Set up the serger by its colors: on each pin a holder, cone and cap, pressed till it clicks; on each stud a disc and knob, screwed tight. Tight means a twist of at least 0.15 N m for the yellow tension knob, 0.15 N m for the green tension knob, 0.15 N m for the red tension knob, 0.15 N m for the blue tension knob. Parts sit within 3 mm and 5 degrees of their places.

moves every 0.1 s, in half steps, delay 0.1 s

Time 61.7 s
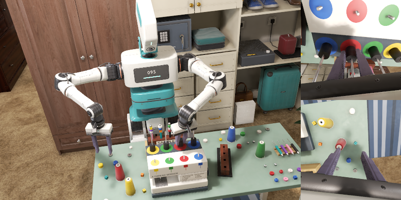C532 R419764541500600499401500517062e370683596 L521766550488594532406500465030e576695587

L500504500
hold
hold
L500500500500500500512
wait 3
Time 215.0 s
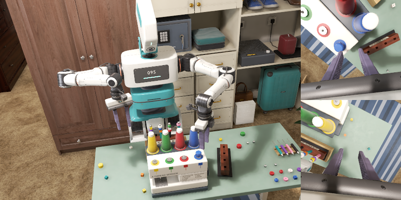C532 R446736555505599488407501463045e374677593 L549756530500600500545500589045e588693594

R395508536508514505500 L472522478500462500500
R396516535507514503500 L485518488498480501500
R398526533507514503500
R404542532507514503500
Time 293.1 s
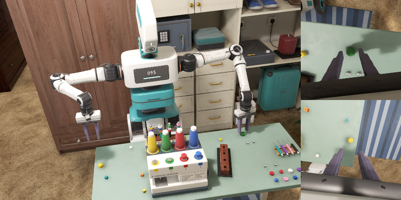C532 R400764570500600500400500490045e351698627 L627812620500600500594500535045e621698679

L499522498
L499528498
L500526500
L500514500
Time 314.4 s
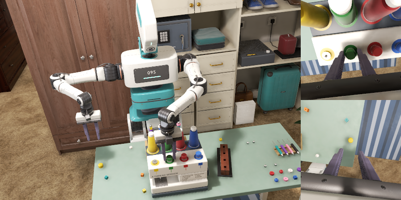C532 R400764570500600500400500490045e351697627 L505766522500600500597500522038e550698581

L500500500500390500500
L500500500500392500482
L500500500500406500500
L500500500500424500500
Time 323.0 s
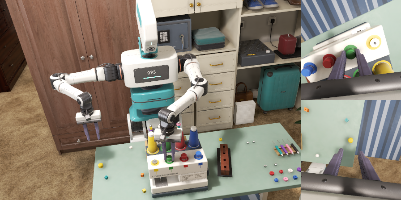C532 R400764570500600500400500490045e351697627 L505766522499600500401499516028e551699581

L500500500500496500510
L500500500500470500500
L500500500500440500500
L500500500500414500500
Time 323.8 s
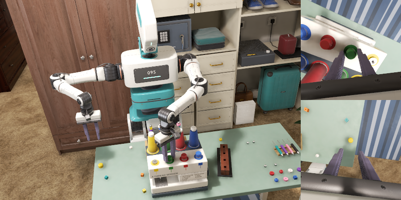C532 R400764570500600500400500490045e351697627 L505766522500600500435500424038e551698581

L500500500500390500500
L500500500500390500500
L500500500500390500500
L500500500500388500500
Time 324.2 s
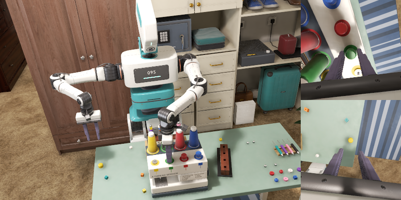C532 R400764570500600500400500490045e351697627 L505766522500600500512500401038e550698581

L500500500498388501500
L500500500498390501500
L502500499500390500500
L500500500500390500500
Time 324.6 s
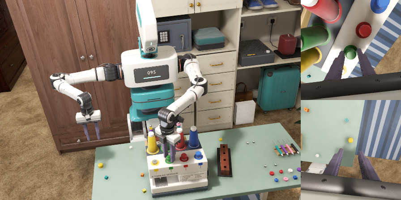C532 R400764570500600500400500490045e351697627 L505766522500600500575500434038e551698581

L500500500500388500500
L500500500500388500500
L500500500500390500500
L500500500500390500500
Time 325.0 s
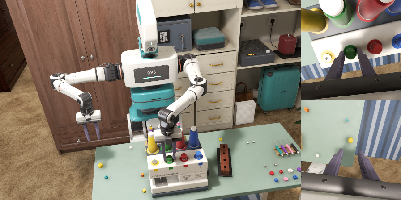C532 R400764570500600500400500490045e351697627 L505766522500600500599500512038e550698581

L500500500500390500500
L500500500500390500500
L500500500500392500500
L500500500500404500500
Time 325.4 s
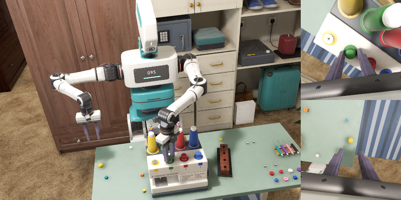C532 R400764570500600500400500490045e351697627 L505766522500600500558500581038e550698581

L500500500500430500482
L500500500500488500500
L500500500500548500500
L500500500500586500500
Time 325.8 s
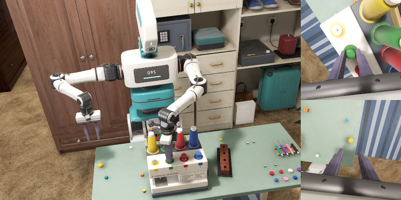C532 R400764570500600500400500490045e351697627 L505766522500600500539500592027e550698581

L500500500500604500500
L500500500500610500500
L501500502500610500500
L501500502500610500490
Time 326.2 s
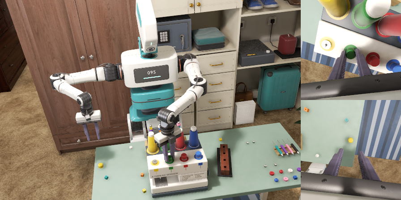C532 R400764570500600500400500490045e351697627 L505766521500600500593500536027e550698581

L501500502500612500500
L501500502500612500500
L501500502500610500500
L501500502500610500500
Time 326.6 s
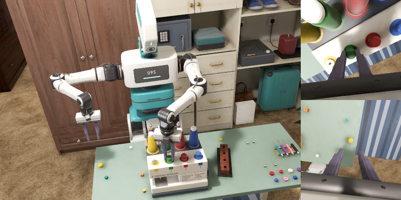C532 R400764570500600500400500490045e351697627 L505766521500600500589500455027e550698581

L501500502500608500500
L501500502500596500500
L503500501500582500500
L503500501500570500500
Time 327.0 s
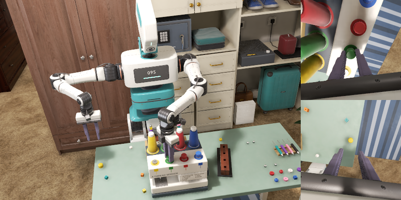C532 R400764570500600500400500490045e351697627 L504766522500600500538500408027e551698581

L503500501500562500500
L500500500500560500500
L497500499499560498500
L498500501499558498500
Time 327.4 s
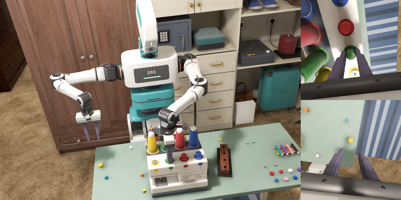C532 R401764570500600500400500490045e351697627 L505766522500600500500500400029e551699581

L500500500500556500500
L500500500500556500500
L500500500500554500500
L500500500500536500500
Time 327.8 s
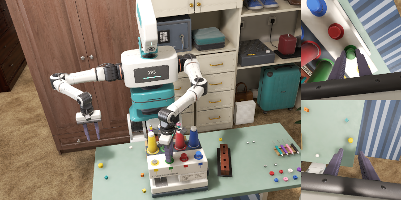C532 R401764570500600500400500490045e351697627 L505766522500600500460500408028e551699581

hold
hold
L500500500500502500510
hold
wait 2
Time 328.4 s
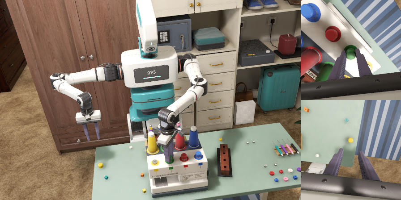C532 R400764570500600500400500490045e351697627 L505766522500600500451500413028e551699581

hold
hold
R500504500 L500494500
R500524500 L501474502
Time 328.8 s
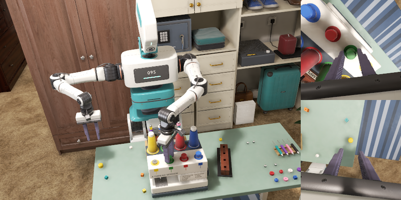C532 R400764570500600500400500490045e351697627 L505765522500600500451500413038e551698581

R500552500 L501446502
R500580500 L509420504
R500596500 L518404510
R500604500 L534402521
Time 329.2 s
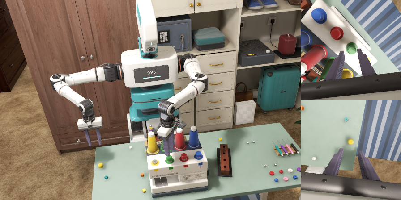C532 R401778570500600500400500490045e351699626 L506752522500600500451500413038e552693581

R500606500 L551412529500500500512
R500604500e509510469 L569434539
R500600500e513506461 L583456545
R501584497499500498500e515512464 L590478549
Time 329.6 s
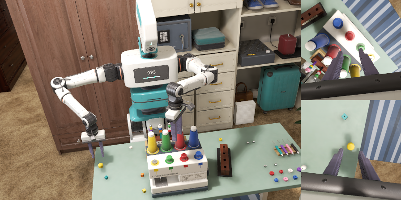C532 R400801570499600500400499490045e353701620 L518735529500600499451499413050e564684585

R500562500 L594496552
R500534500 L595510553
R500510500 L595516553
L595520553
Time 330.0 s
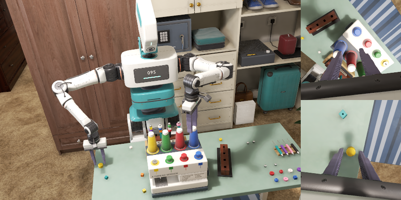C532 R401812570500600500400500490045e356704614 L539735541500600499451499413050e586685594

L595520553e576510561
L594518552
L594518552
L592520553
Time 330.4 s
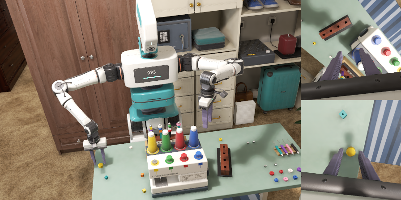C532 R400812570500600500400500490045e356704614 L559738552499600499451499413050e604688608

L594518552
L594520552
L591526551
L589534551
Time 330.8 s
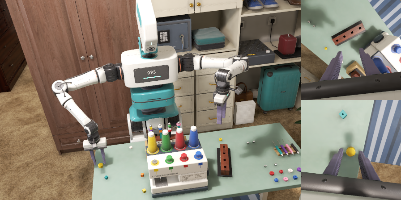C532 R401812570500600500400500490045e356703615 L580743564499600499451499413050e616692625

L586542547502500499500
L578558541
L565570535
L543568523
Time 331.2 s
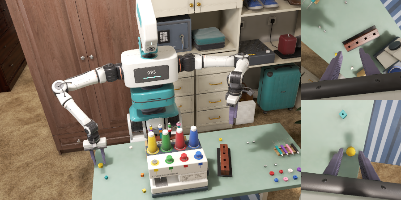C532 R401812570500600500400500490045e356703615 L599756575499600500451499413050e623698646

L522558512
L507534503
hold
L498500501
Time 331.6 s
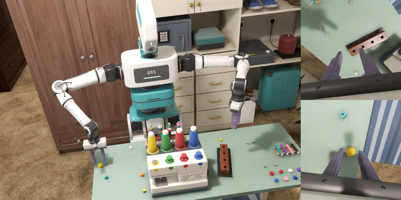C532 R400812570500600500400500490045e356703615 L602764576500600500451500413050e623700649

hold
R500502500 L500500500
R501512502
R499522503
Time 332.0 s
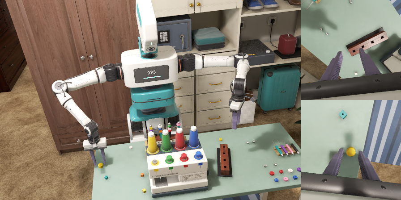C532 R401812570500600500400500490045e356704614 L602764576500600500451500413050e623700649

R498528501
R500526500
R501516502
hold
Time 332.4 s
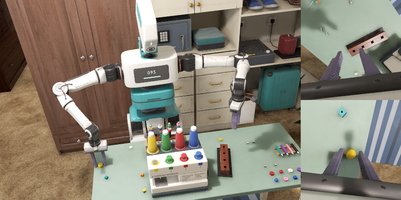C532 R400818571500600500400500490045e357705612 L602764576500600500451500413050e623700649

hold
R500500500500500500475
hold
hold
hold
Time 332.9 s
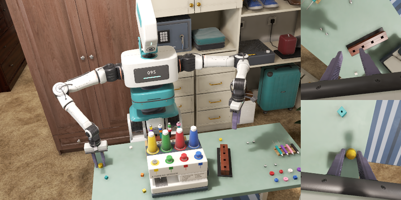C532 R400818570500600500400500490028e357705612 L602764576500600500451500413050e623700649

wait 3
R500498500500500500490
hold
R499500498
hold
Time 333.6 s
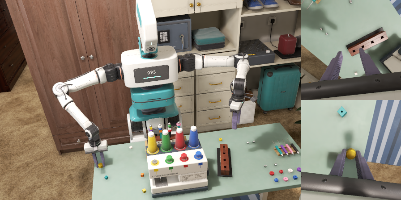C532 R400818570500600500400500490028e357705612 L602764576500600500451500413050e623700649

hold
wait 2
R502476499
R503448498
R515424490500496500500
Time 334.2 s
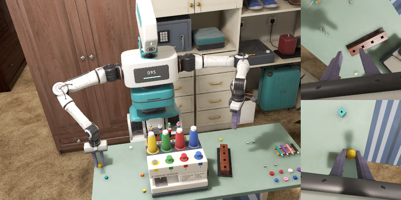C532 R401816570500600500400500490028e357705613 L602764576500600500451500413050e623700649

R532414482500494500500
R548416472501494502500
R560424464501494502500e523476450
R569434459502494499500e533472436 Le500496500
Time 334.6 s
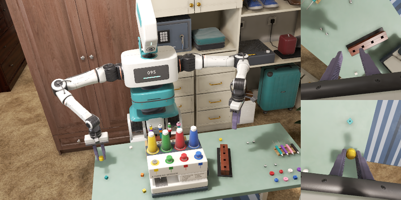C532 R409797565500600500401500486028e358700610 L602764576500600500451500413050e623699649

R576442455502494499500
R579450453500492500500
R581454452500492500500
R581456452499494498500
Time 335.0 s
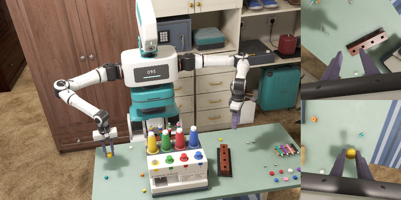C532 R425784556499600500402500481028e368695595 L602764576500600500451500413050e623699649

R582458450499494498500
R581458449500494500500e570474442
R583458448500494500500
R582458450497494499500
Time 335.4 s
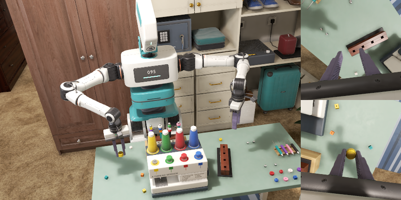C532 R441776546500600501403500477028e379691585 L602764576500600500451500413050e623700649

R582458450497494499500
R581458452500492500500
R582458450500492500500
R584460449499494498500
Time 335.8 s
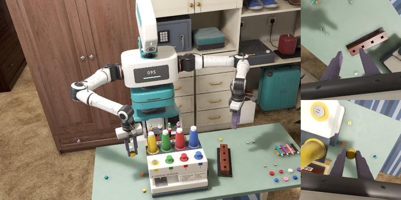C532 R459767536499600501404500472028e397688575 L602764576500600500451500413050e623700649

R582462450499494498500
R584464449497494499500
R581470452497494499500
R558496464498496501500
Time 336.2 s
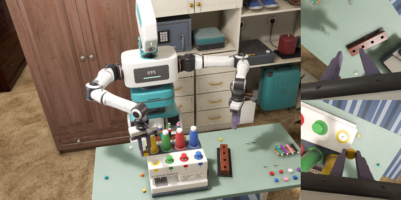C532 R478758525500600501405500467028e418687570 L602764576500600500451500413050e623700648

R529520479
R510520489
hold
hold
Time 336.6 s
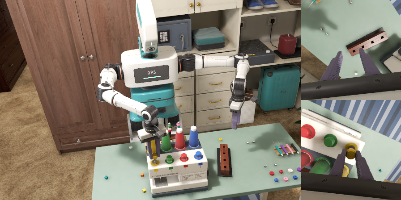C532 R486759520499600500406500466028e430689569 L602764576500600500451500413050e623700648

hold
R497508499
R497514499
R498520501
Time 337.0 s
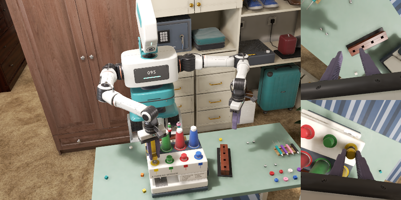C532 R486761520500600500406500466028e430689569 L602764576500600500451500413050e623700649

R498520501
R500518500500498500500
R500514500
R500508500
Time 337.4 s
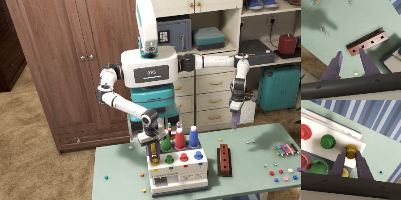C532 R486764520500600500406500465028e430691569 L602764576500600500451500413050e623700649

hold
hold
R500502500500536500500
R500502500500574500500
R500502500500596500500e501490502
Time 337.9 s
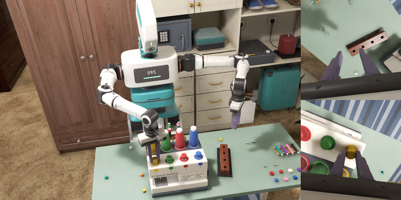C532 R486765520500600500402500483028e430692569 L602764576500600500451500413050e623700649

R499502498500606500500
R497502499500610500500
R497502499500612500500
R497502499500612500500
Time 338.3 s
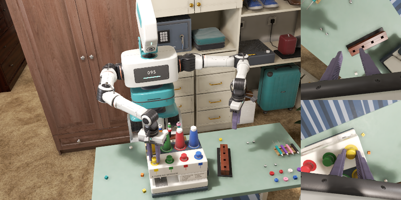C532 R486765520500600500413500549028e430690569 L602764577500600500451500413050e623700649

R497502499500610500500
R497502499500610500500
R498502501500612500500e503488501
R498502501500612500500
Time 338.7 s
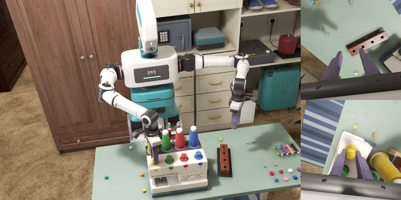C532 R486765520500600500478500597028e430689569 L602764576500600500451500413050e623700649

R498502501500610500500
R498502501500610500500
R498502501500612500500
R498502501500612500500
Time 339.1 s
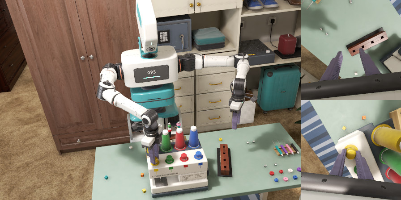C532 R486765520500600500557500582028e431687570 L602764576500600500451500413050e623700649

R498502501500610500500
R498502501500610500500e507486503
R498502501500610500500 Le502496499
R498502501502610499500
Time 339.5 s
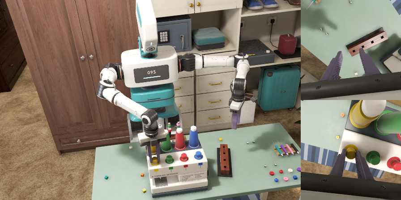C532 R486765520500600499600500502028e432684570 L602764577500600500451500413050e623700649

R499502503502612499500
R499502503500612500500
R499502503500610500500
R499502503502610499500
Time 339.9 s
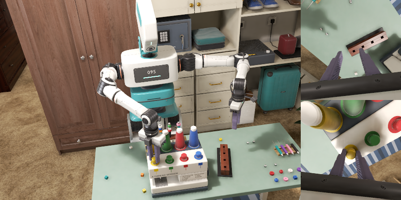C532 R486765520500600499576500435028e432682571 L602764576500600500451500413050e623699649

R498502501502610499500
R498502501500600500500
R500502500501580502510
R500502500501520502500
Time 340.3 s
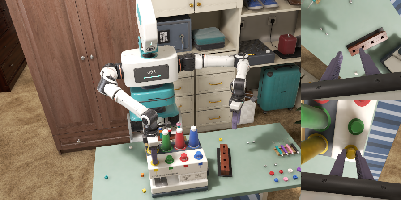C532 R486765520500600499506499400028e434680571 L602764576500600500451500413050e623699649

R500502500500458500500
R500502500500416500500
R500502500500396500500
R500498500500390500500
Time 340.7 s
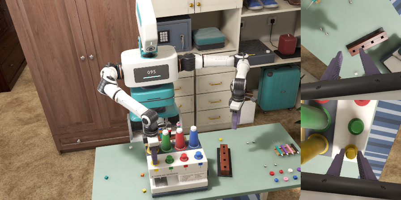C532 R486766520500600500533500406038e433682571 L602764576500600500451500413050e623699649

R500498500500390500500
R500500500500390500500
R500500500500390500500
R500500500500390500500e498502501
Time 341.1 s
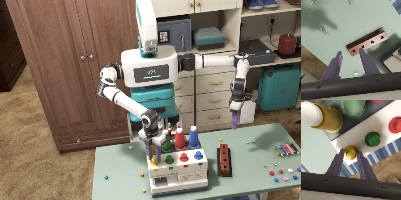C532 R486765520500600500588500452038e432684570 L602764576500600500451500413050e623699649

R500500500499388498500
R502500499499388498500
R500500500500390500500
R500500500500390500500
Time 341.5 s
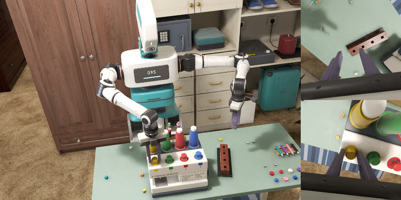C532 R486765520500600500594500533038e431685570 L602764577500600500451500413050e623700649

R500500500500390500500
R500500500500390500500
R500500500500390500500
R499500498500390500500
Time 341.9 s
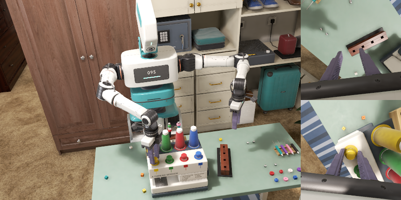C532 R486765520500600500530500595038e430688570 L602764576500600500451500413050e623700649

R500500500500388500500
R500500500500388500500
R500500500500390500500
R500500500500390500500
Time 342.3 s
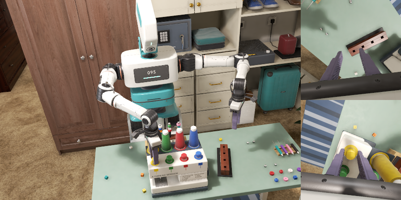C532 R486765520500600500449500586038e430690569 L602764576500600500451500413050e623700649

R500500500500392500500e498502501
R500502500500406500500
R500500500500430500482
R500500500500486500500
